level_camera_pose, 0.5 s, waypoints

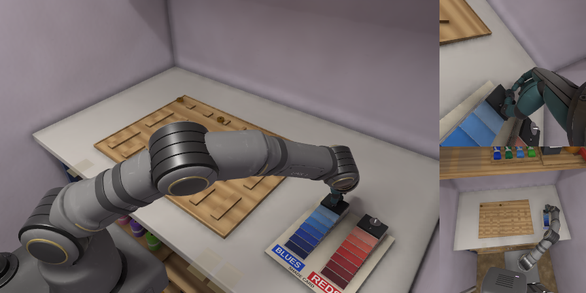R 268 600 547, 3 100 0, 65 -2 76, 10, tips 15 23 91, 15 54 92, 5 37 57. Base. Camera 651, -2 62 79, 100 4 0
R567650387503600500565498576010t500500500i500500500m500500500 B500500500

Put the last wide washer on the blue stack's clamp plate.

R567651387503600500565498576006t500502498i500496498m500500499
